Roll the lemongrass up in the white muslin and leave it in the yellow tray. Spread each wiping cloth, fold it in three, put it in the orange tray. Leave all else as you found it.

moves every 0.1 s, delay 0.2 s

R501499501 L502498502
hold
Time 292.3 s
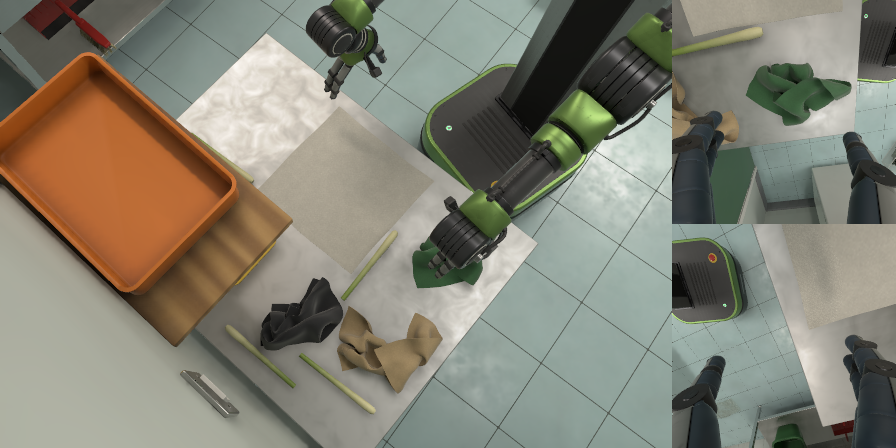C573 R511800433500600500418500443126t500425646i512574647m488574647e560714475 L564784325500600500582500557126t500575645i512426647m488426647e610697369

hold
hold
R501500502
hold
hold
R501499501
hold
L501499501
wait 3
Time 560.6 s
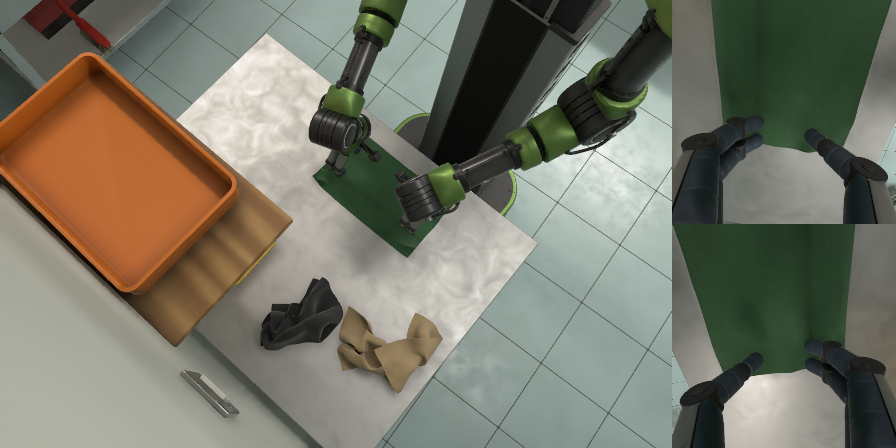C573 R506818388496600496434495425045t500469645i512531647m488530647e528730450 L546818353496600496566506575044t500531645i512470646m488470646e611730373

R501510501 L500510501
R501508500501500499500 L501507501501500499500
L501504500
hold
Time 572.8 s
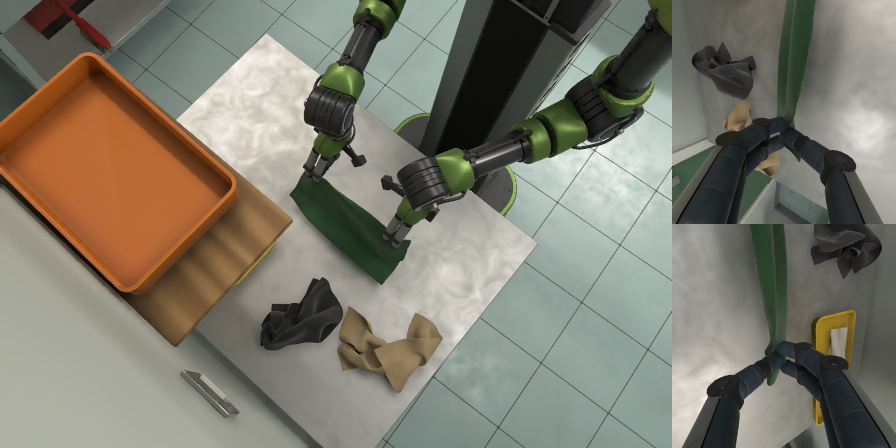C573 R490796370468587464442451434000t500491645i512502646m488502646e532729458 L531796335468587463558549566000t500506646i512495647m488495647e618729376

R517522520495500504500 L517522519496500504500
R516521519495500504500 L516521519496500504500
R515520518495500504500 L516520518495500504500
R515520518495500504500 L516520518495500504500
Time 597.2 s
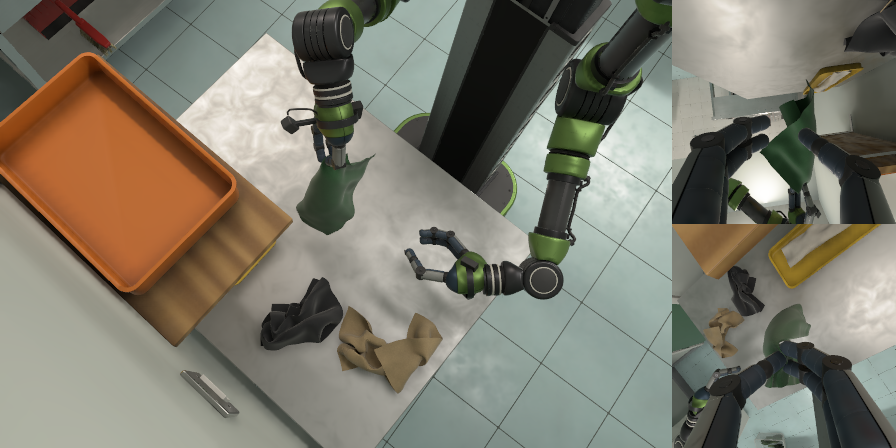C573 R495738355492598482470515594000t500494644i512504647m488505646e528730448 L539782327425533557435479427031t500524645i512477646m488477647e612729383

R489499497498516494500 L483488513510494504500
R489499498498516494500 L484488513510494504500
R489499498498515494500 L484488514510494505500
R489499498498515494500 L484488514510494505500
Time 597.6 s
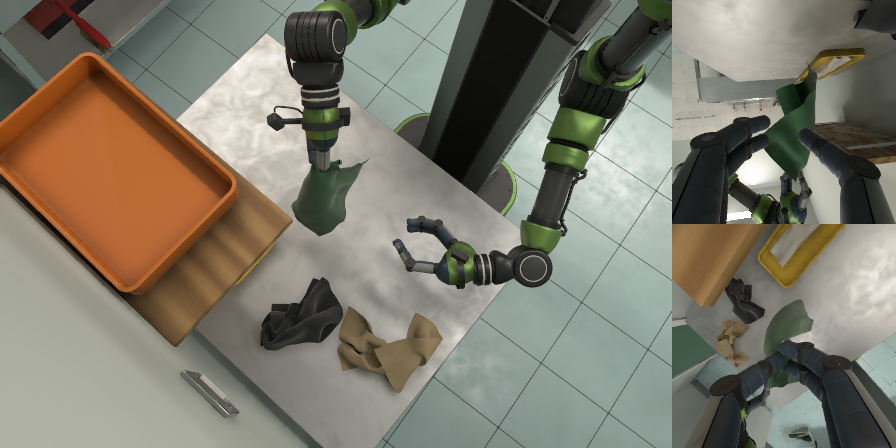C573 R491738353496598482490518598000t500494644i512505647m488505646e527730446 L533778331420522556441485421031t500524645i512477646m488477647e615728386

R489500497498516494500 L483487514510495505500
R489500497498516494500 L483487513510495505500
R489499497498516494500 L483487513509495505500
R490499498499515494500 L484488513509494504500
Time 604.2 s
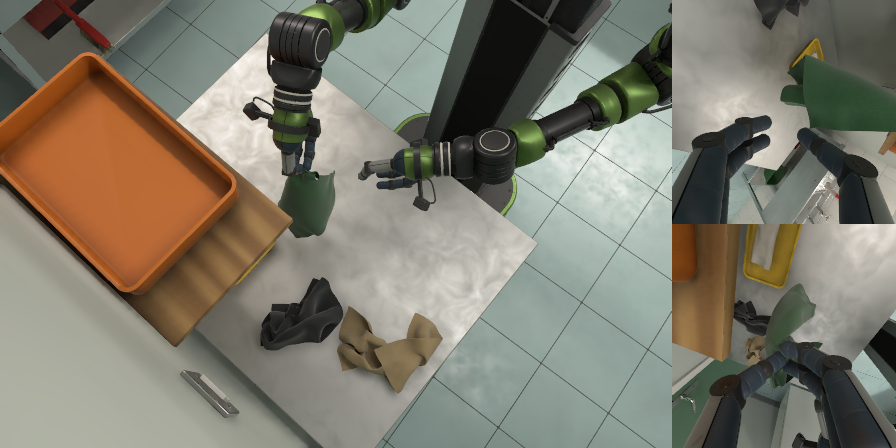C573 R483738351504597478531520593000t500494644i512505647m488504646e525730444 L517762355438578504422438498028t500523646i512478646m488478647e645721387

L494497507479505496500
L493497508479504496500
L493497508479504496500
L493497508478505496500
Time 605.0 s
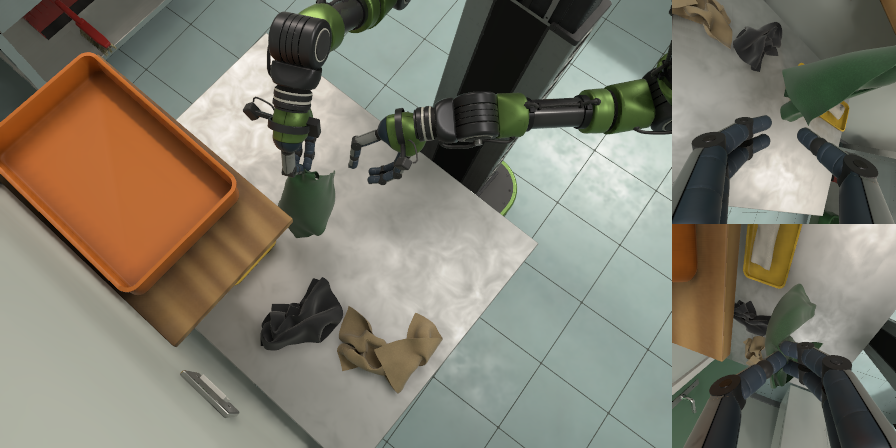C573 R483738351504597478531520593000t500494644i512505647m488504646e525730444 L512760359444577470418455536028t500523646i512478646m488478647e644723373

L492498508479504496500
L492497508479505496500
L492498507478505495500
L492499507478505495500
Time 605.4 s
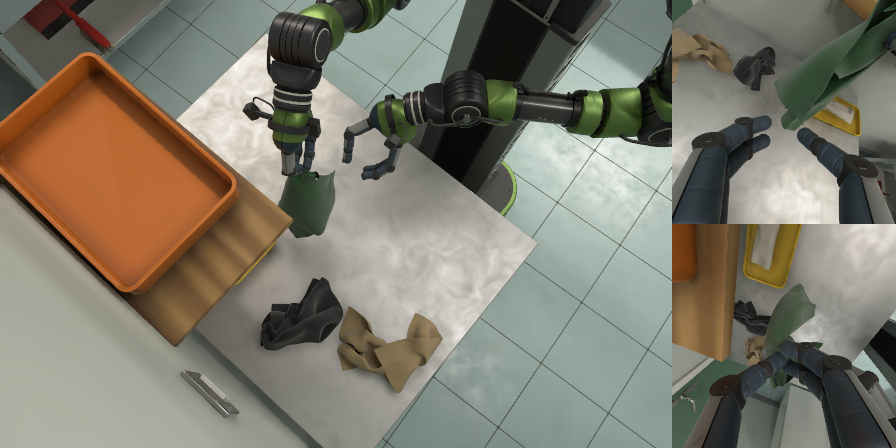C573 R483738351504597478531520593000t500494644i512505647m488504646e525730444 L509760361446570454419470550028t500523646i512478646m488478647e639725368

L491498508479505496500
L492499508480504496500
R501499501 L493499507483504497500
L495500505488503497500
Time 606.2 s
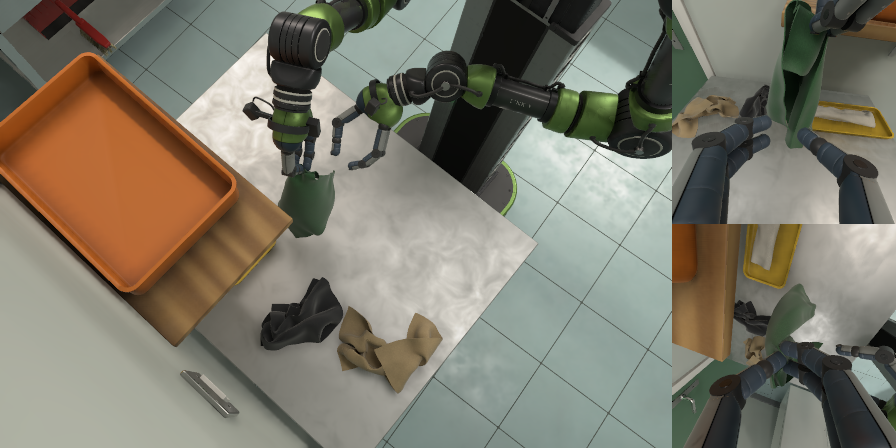C573 R483738351504597478531520593000t500494644i512505647m488504646e525730444 L504759364446552434423500563028t500523646i512478646m488478647e631727366

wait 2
L499501499
L497503496
L494506493
L493508490
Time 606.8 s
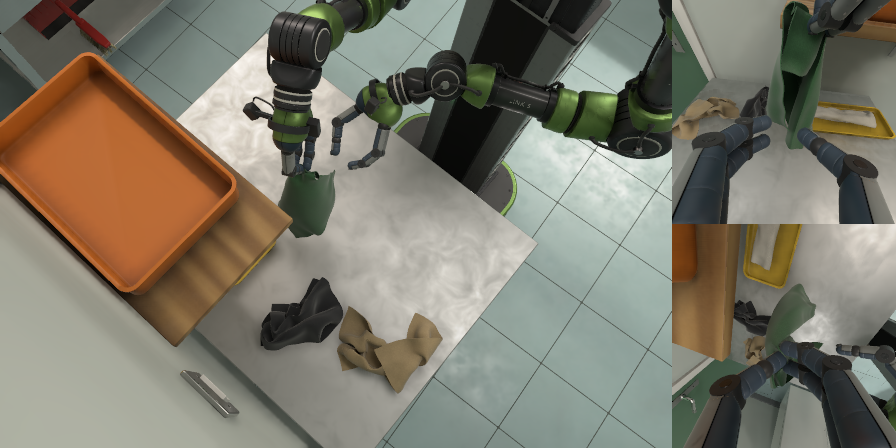C573 R483738351504597478531520593000t500494644i512505647m488504646e525730444 L504759364446551434423500563028t500523646i512478646m488478647e630727366

L491509489
L491509489
L490510489
L491509489
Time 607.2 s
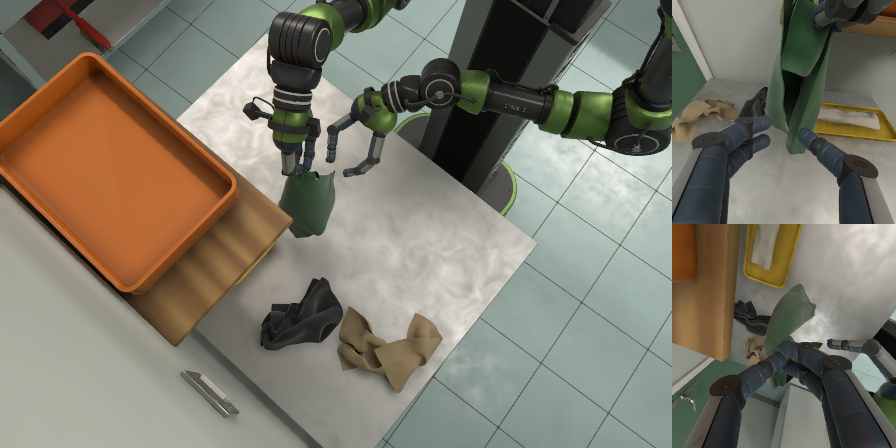C573 R483738351504597478531520593000t500494644i512505647m488504646e525730444 L501762361446551434423500563028t500523646i512478646m488478647e628728368

L493507491
L495505494
hold
L500501499
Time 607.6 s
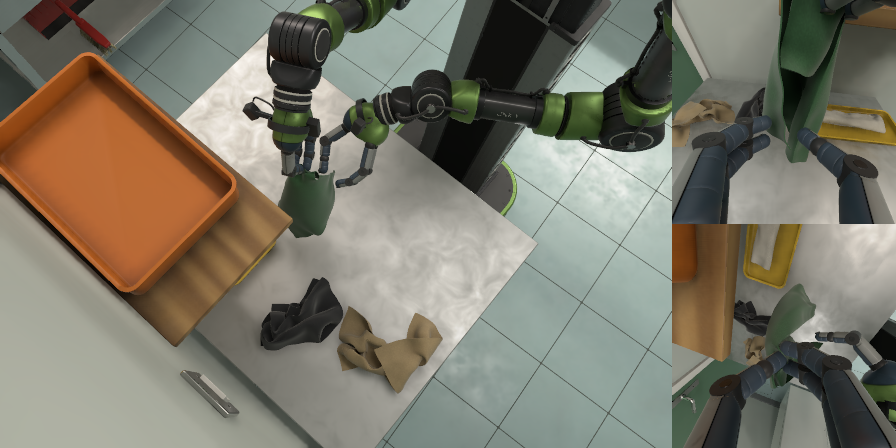C573 R483738351504597478531520593000t500494644i512505647m488504646e525730444 L497765357446551434423500563028t500523646i512478646m488478647e626728370

hold
hold
Lt500495500i500504500m500504500
Lt500494500m500505500
Lt500494500i500504500m500505500
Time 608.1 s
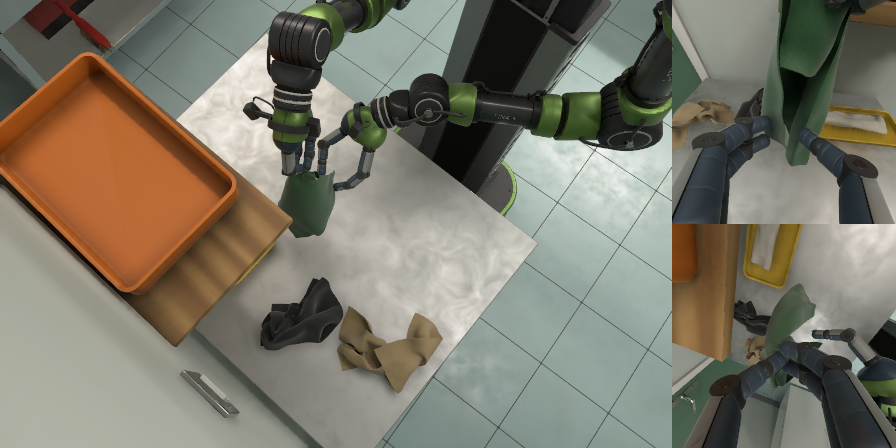C573 R483738351504597478531520593000t500494644i512505647m488504646e525730444 L497766356446551434423500563027t500522646i512479646m488479647e626728370

Lt500494500i500504500m500505500
Lt500494500i500504500m500505500
Lt500494500i500504500m500505500
Lt500494500i500505500m500505500
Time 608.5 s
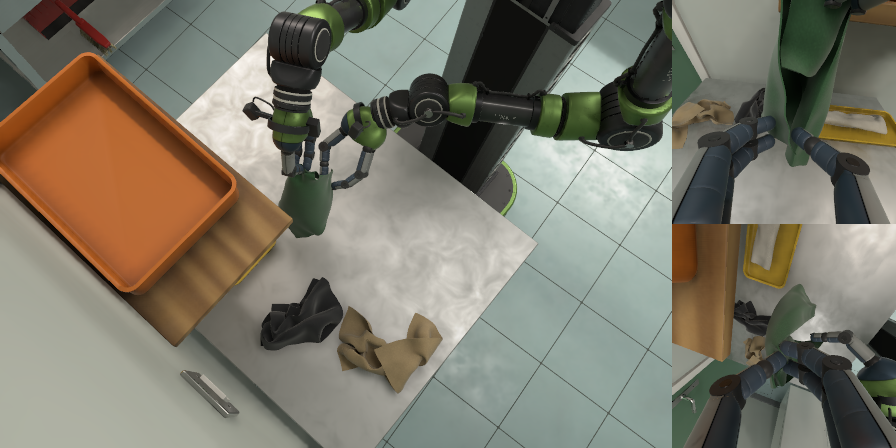C573 R483738351504597478531520593000t500494644i512505647m488504646e525730444 L497766356446551434423500563013t500515646i512484646m488485647e626728370

Lt500494500i500505500m500505500
Lt500494500i500505500m500505500
Lt500494500i500505500m500505500
Lt500494500i500505500m500505500
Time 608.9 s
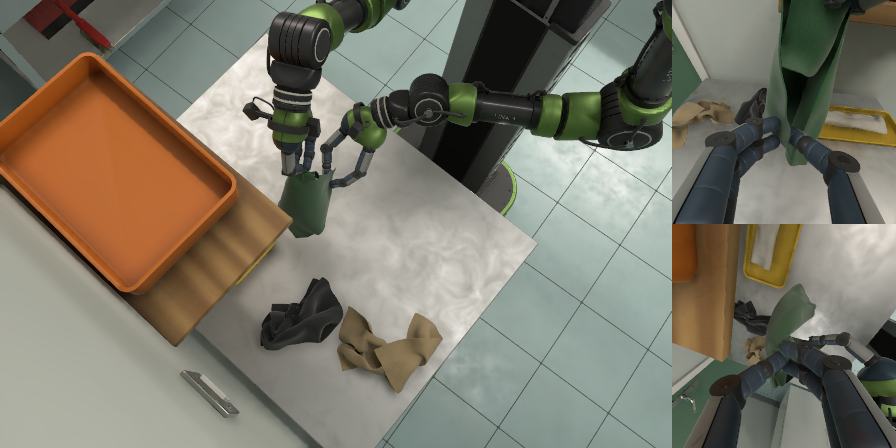C573 R483738351504597478531520593000t500494644i512505647m488504646e525730444 L497766356446551434423500563000t500507646i512489646m488490647e626728370

Li500505500m500506500
Li500505500m500507499
Li500506500m500508499
Li500507499
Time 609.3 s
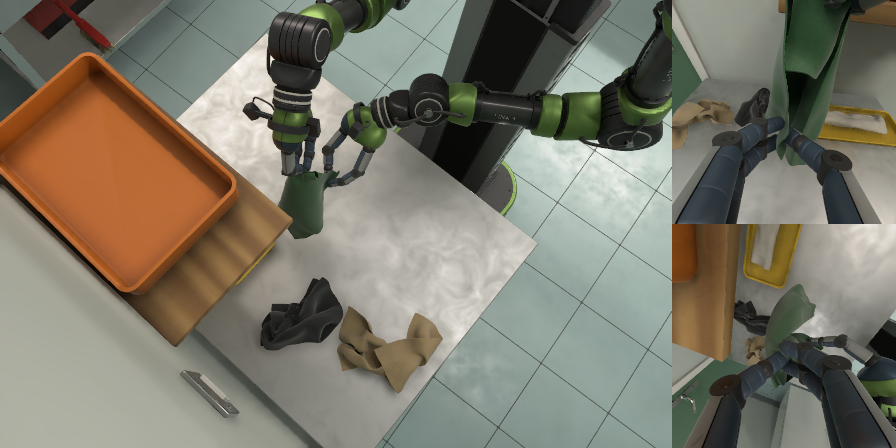C573 R483738351504597478531520593000t500494644i512505647m488504646e525730444 L497766356446551434423500563000t500505647i512493648m488493648e626728370

Lt500490495i500506497m500508496
Lt500481489i500513493m500515492
Lt500473483i500520489m500522488
Lt500472482i500521488m500523487
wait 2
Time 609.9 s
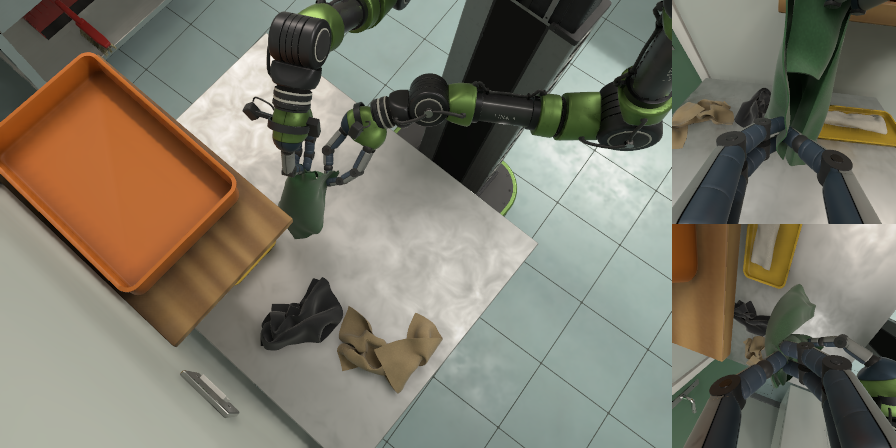C573 R483738351504597478531520593000t500494644i512505647m488504646e525730444 L497766356446551434423500563000t500504646i512495647m488496647e626728370

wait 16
R500498502t500522487i500481490m500482490
R499497502t500512493i500490494m500491495
R499497503t500495499i500506499m500507499
R499497503t500484501i500513499m500516500
R499496503t500482502i500518501m500517501
R499496503i500514501m500513501
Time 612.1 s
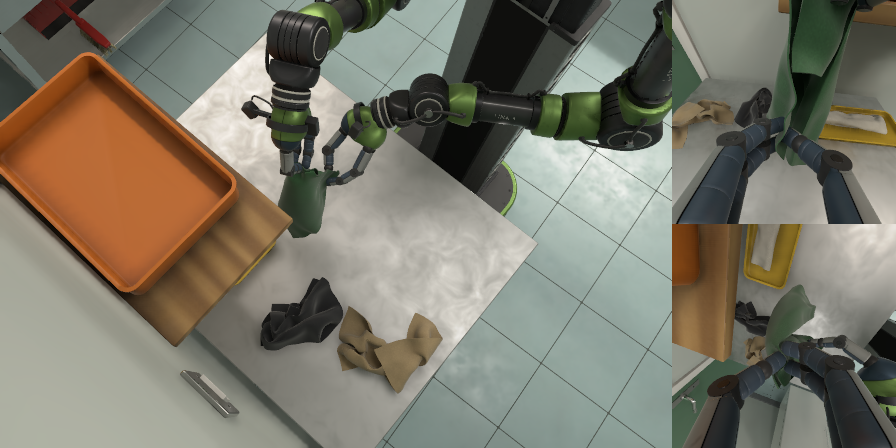C573 R482737352504597478531520593004t500489644i512509645m488510645e525730444 L497766356446551434423500563000t500504646i512495647m488496647e626728370

R499496502t500495501i500507501m500506501
R498497504499500499500t500499500i500502500m500501500 L502499500
R490499510495501495500 L505495498499502497500
R482503518491501490500 L510490496499504494500
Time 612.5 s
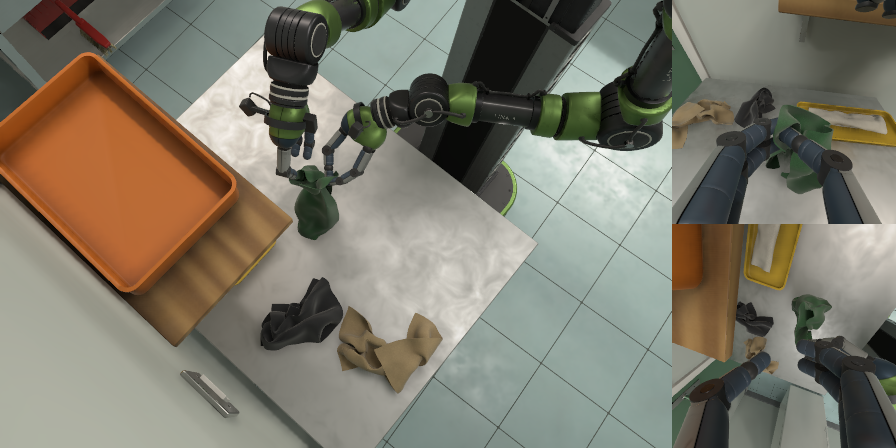C573 R481736352505597477531520593029t500476646i512522647m488522647e525730443 L497766356446551434423500563000t500504646i512495647m488496647e626728370

R477507523487502486500 L517483492499507490500
R477511525486502485500 L521478489499509488500i500520489
R478513524485503485500 L523475488498511486500
R481516522486503485500 L522473488498512486500
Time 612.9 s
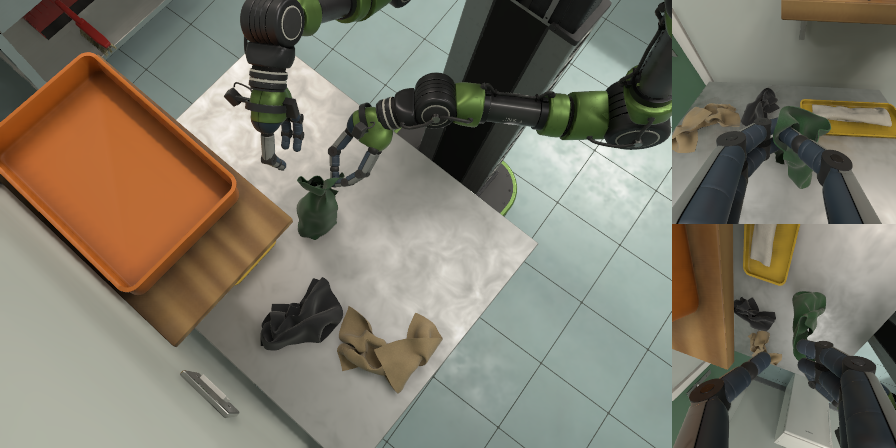C573 R475738359518592465536527589028t500477645i512522647m488522647e528730447 L502761353447556437427508568000t500504646i512496647m488496647e631727371

R483520520488503484500 L520473487498512486500
R486524519491502482500 L518473487498511486500
R489531521494502481500 L516474488498510488500
R492538522497502480500 L515475488498508490500
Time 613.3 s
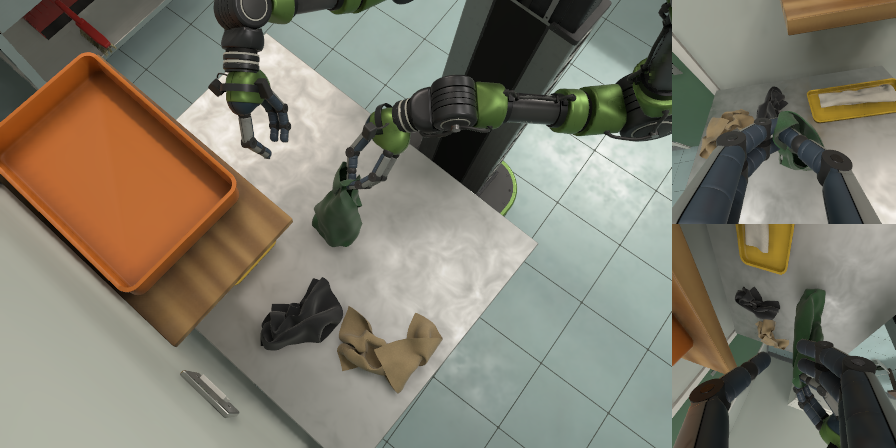C573 R469745366533581451545532583028t500477645i512522647m488522647e531730448 L509752349448564443440521577000t500503646i512496647m488496647e633727374

R495545523498501480500 L514475488499507491500
R498549523499501479500 L514475487499507491500
R501550521499501479500 L513474487499506491500
R505549518499502479500 L512474486498506491500
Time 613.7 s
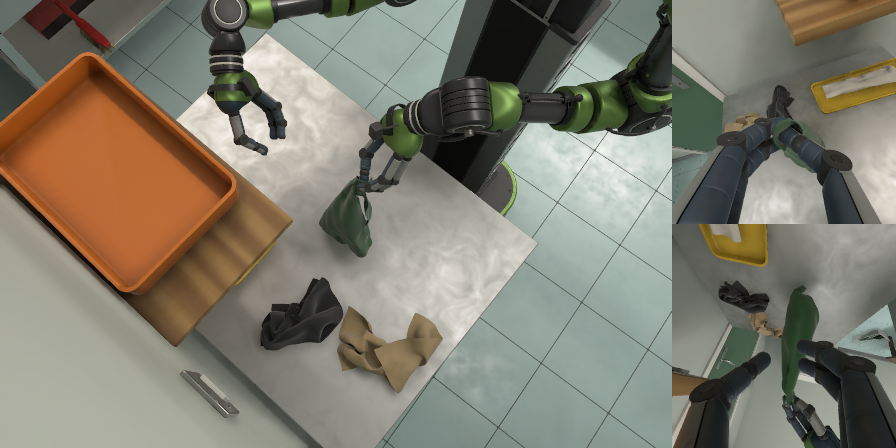C573 R467759373551568447553523581028t500477645i512522647m488522647e529730446 L514744345450568447451528582000t500503646i512496647m488496647e631727377

R508546515498503480500 L511474486498506491500
R511543512498504480500 L510474486499507491500
R514540509497505480500 L508474486499507491500
R516538507497505481500 L507474486499506491500
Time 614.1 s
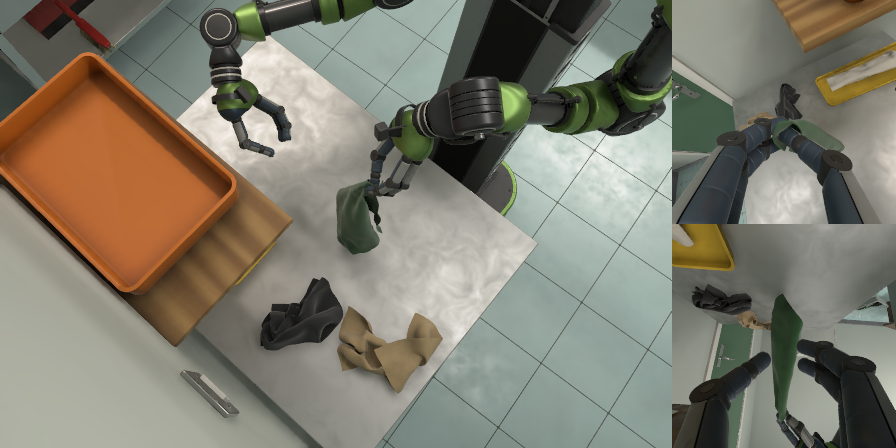C573 R469775378565552444560511579028t500477645i512522647m488522647e525730445 L517735340453573449461535585000t500503646i512496647m488496647e623729377

R515530504498504485500 L506478488499505492500
R512521503499503489500 L504484492499504494500
R508511501499502494500 L503491496
R505505501
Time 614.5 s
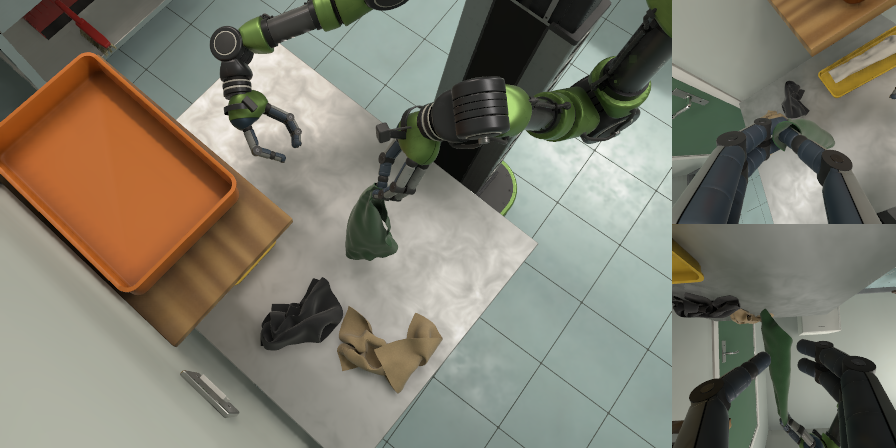C573 R474786380570536439565501576028t500477645i512522647m488522647e523730444 L519728335457576452471539587000t500503646i512496647m488496647e613730374

L502498500500500499500
hold
hold
hold
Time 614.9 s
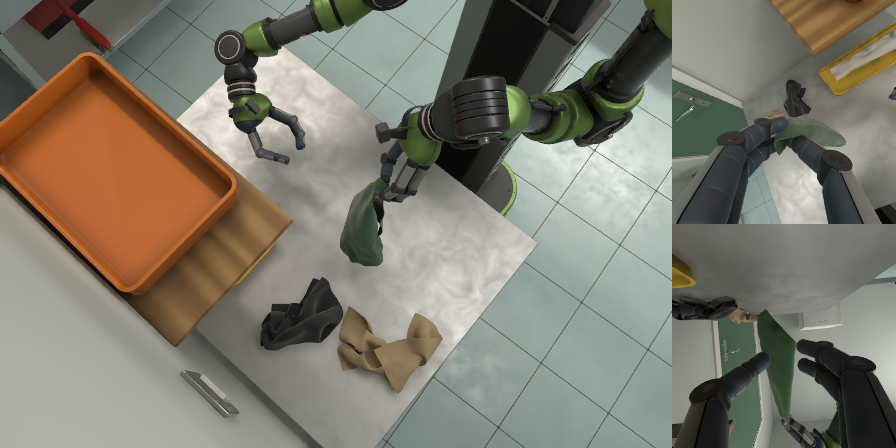C573 R475788380571534438566500575028t500477645i512522647m488522647e523730444 L519727335458577452472539588000t500503646i512496647m488496647e611730373

hold
hold
R501500500
hold
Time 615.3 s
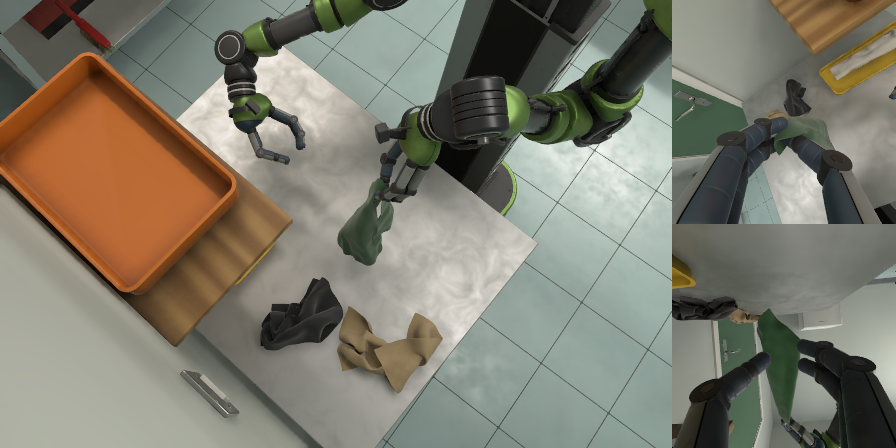C573 R475788380571534438566500575028t500477645i512522647m488522647e523730444 L519727335458577452472539588000t500503646i512496647m488496647e611730373

hold
hold
hold
hold
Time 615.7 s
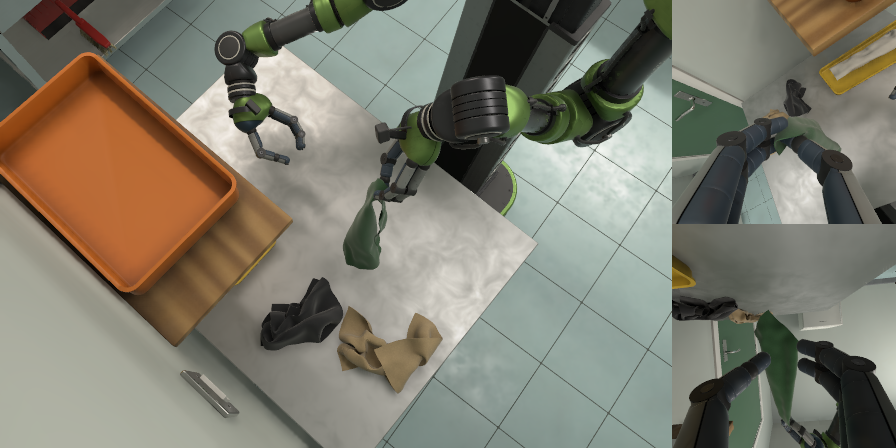C573 R475788380571534438566500575028t500477645i512522647m488522647e522730444 L519727335458577452472539588000t500503646i512496647m488496647e611730373

hold
hold
hold
hold
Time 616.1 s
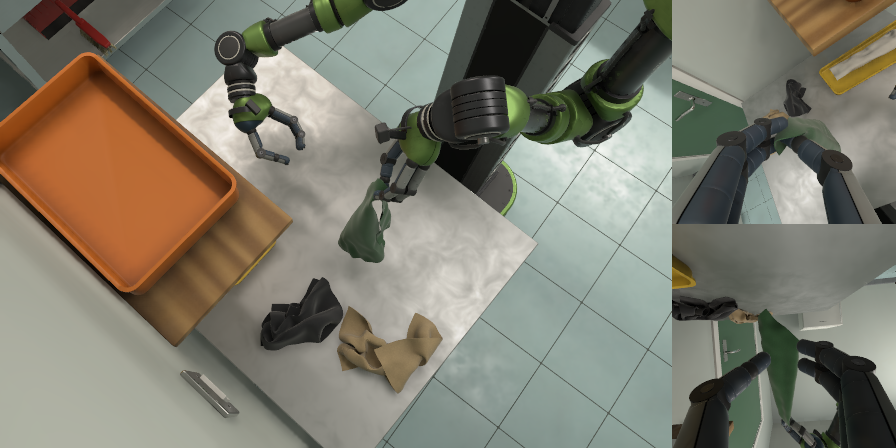C573 R475788380571534438566500575028t500477645i512522647m488522647e522730444 L519727335458577452472539588000t500503646i512496647m488496647e611730373

hold
hold
hold
hold
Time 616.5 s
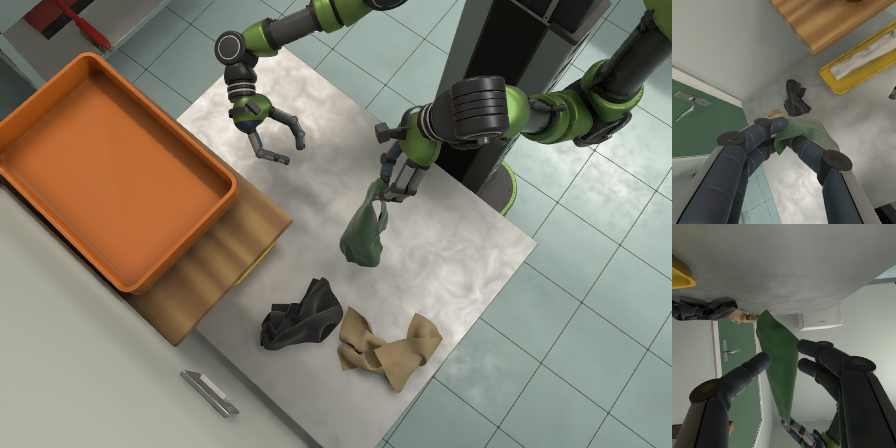C573 R475788380571534438566500575028t500477645i512522647m488522647e522730444 L519727335458577452472539588000t500503646i512496647m488496647e611730373

hold
hold
hold
hold
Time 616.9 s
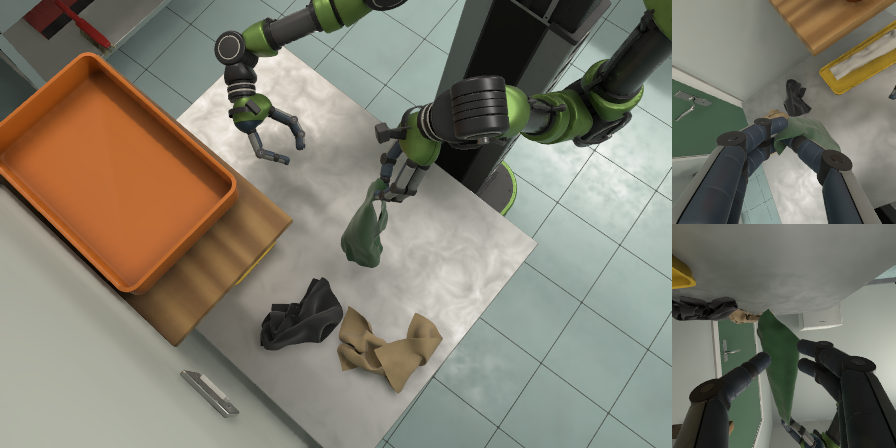C573 R475788380571534438566500575028t500477645i512522647m488522647e522730444 L519727335458577452472539588000t500503646i512496647m488496647e611730373

hold
hold
hold
hold
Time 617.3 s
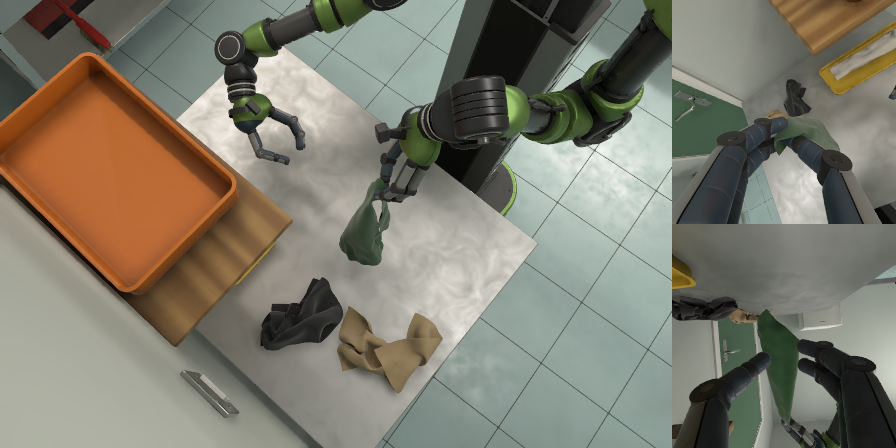C573 R475788380571534438566500575028t500477645i512522647m488522647e522730444 L519727335458577452472539588000t500503646i512496647m488496647e611730373

hold
hold
hold
hold
hold
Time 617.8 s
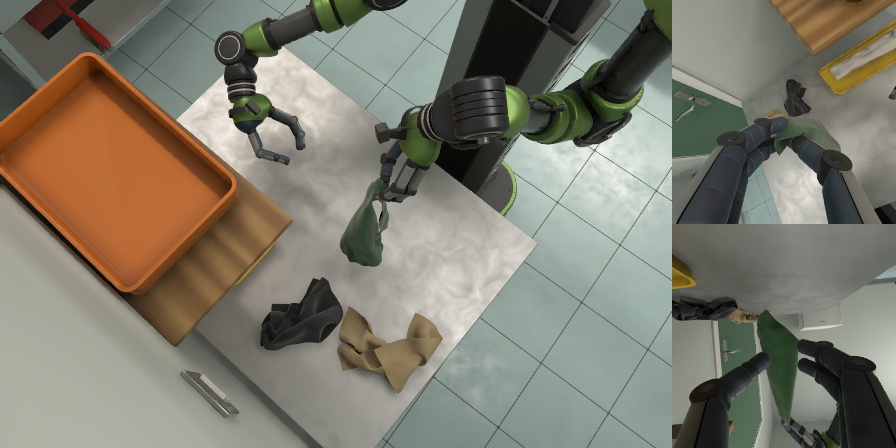C573 R475788380571534438566500575028t500477645i512522647m488522647e522730444 L519727335458577452472539588000t500503646i512496647m488496647e611730373

hold
hold
hold
hold
hold
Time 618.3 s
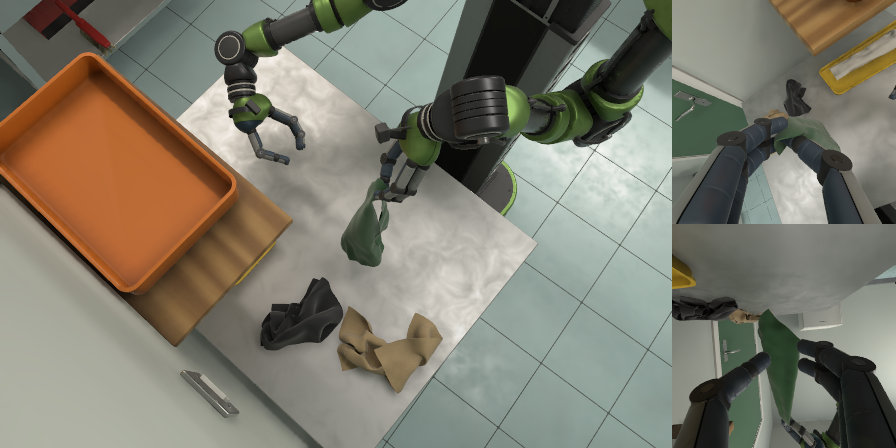C573 R475788380571534438566500575028t500477645i512522647m488522647e522730444 L519727335458577452472539588000t500503646i512496647m488496647e611730373

hold
hold
hold
hold
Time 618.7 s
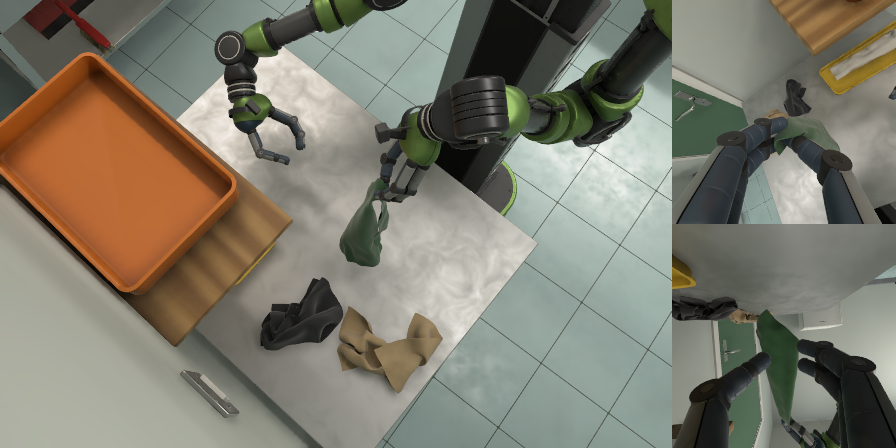C573 R475788380571534438566500575028t500477645i512522647m488522647e522730444 L519727335458577452472539588000t500503646i512496647m488496647e611730373

hold
hold
hold
hold
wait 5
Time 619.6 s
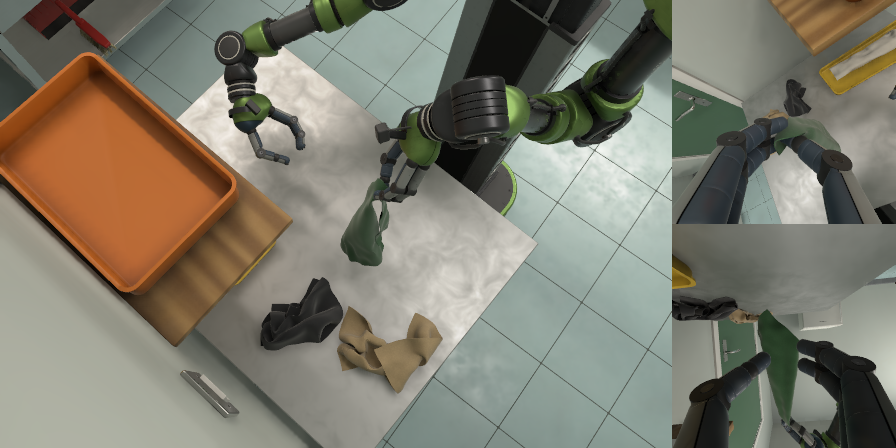C573 R475788380571534438566500575028t500477645i512522647m488522647e522730444 L519727335458577452472539588000t500503646i512496647m488496647e611730373

hold
L501499501501498500500
L501499501503495501500
L500499501505491501500
L500499501507488501500
L500499502508486501500
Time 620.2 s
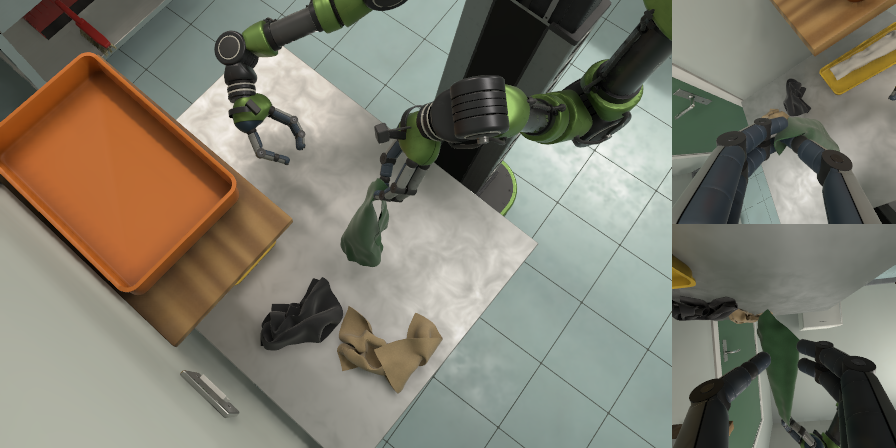C573 R475788380571534438566500575028t500477645i512522647m488522647e522730444 L519727335459578452469537587000t500503646i512496647m488496647e610730373

L500499502508485501500
L500499502509485501500
L500499501509485501500
L500499501509486501500
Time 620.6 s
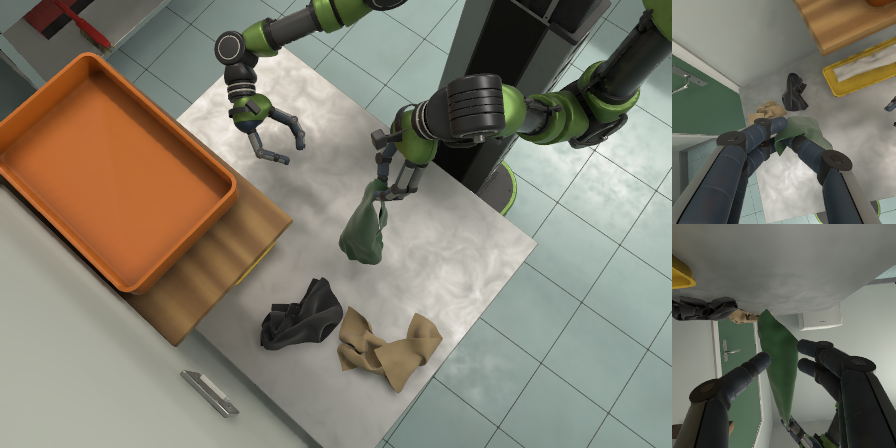C573 R475788380571534438566500575028t500477645i512522647m488522647e522730444 L519726335466582453454529584000t500503646i512496647m488496647e608730372

L500499501508485501500
L500499501508485501500
L500499501508485501500
L500499501509486501500
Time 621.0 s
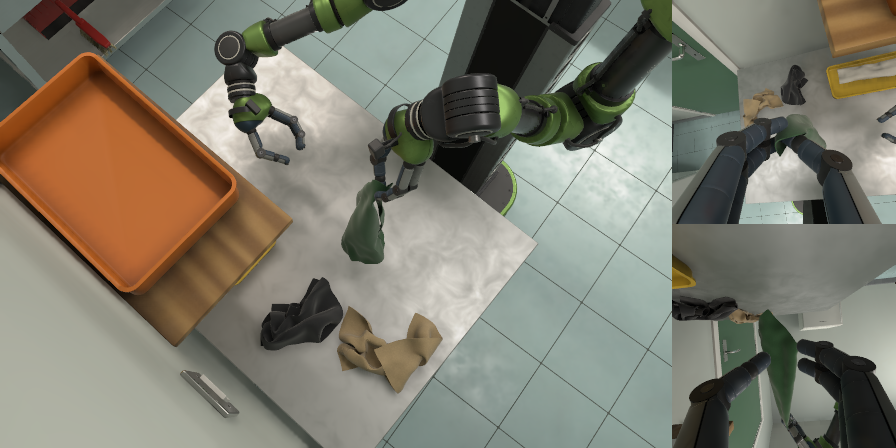C573 R475788380571534438566500575028t500477645i512522647m488522647e522730444 L519726336474586457439520577000t500503646i512495647m488496647e606730371

L501499502509486501500
L501498501509485501500m500522488
L501498501508485501500
L500498501508485501500
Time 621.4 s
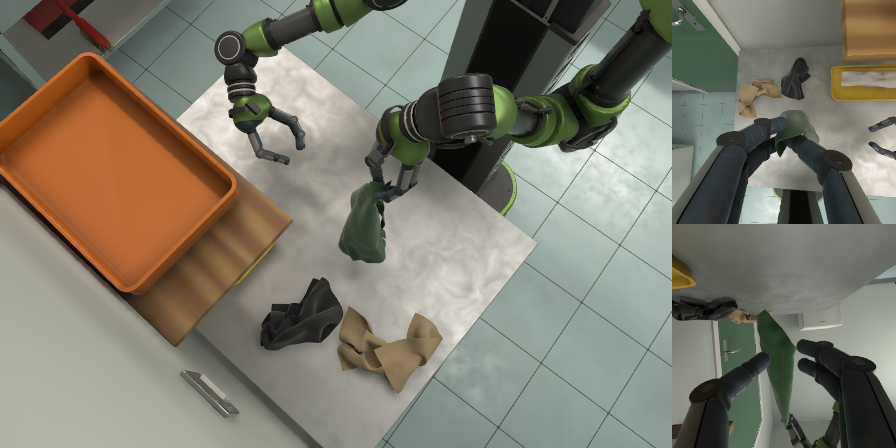C573 R475788380571534438566500575028t500477645i512522647m488522647e522730444 L519726336480590462427512567000t500503646i512495647m488496647e604729370

L500499501508485501500
L500499501508485501500
L501499501509486501500
L501499501509486501500
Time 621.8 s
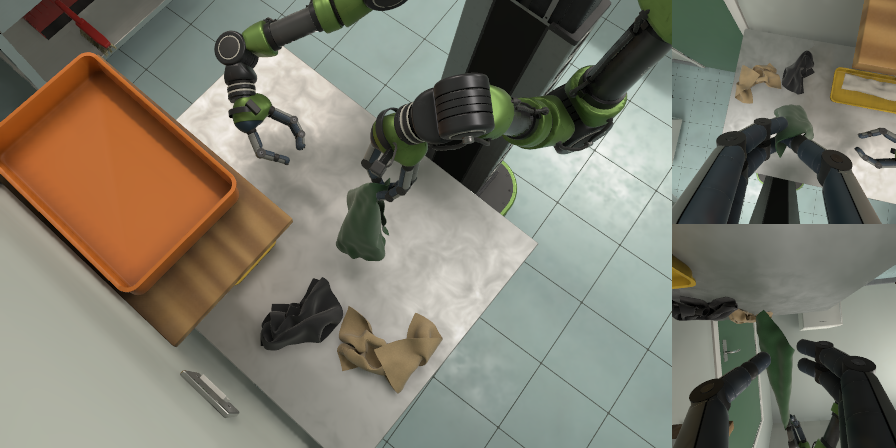C573 R475788380571534438566500575028t500477645i512522647m488522647e522730444 L518726336486594468416505553000t500503646i512495647m488496647e602729369

L500499501509485501500
L500499501508485501500
L501499501508485501500
L501499501508485501500
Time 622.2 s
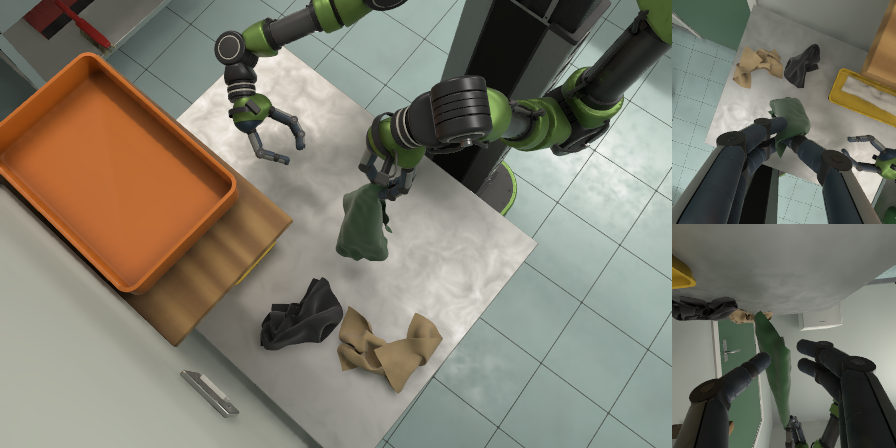C573 R475788380571534438566500575028t500477645i512522647m488522647e522730444 L518726337490597477408499538000t500503646i512495647m488496647e600729368

R501499500 L501499501508485501500
L501499500508485501500
L501499500508486501500
L501499501507489501500
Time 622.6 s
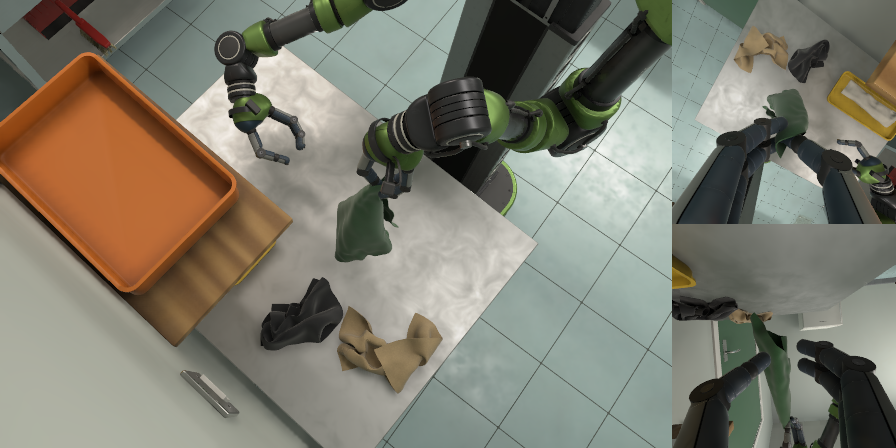C573 R475788380571534438566500575028t500477645i512522647m488522647e522730444 L518726337492599485402496520000t500503646i512495647m488496647e599729368

L501499501505492501500
L501499501503495501500
hold
hold
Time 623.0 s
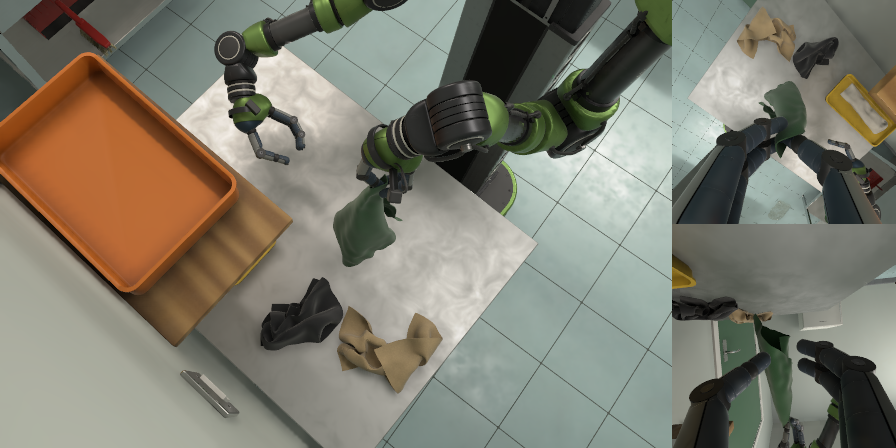C573 R475788380571534438566500575028t500477645i512522647m488522647e522730444 L518726337493599491400494507000t500503646i512495647m488496647e598729367

hold
L501500500
hold
hold
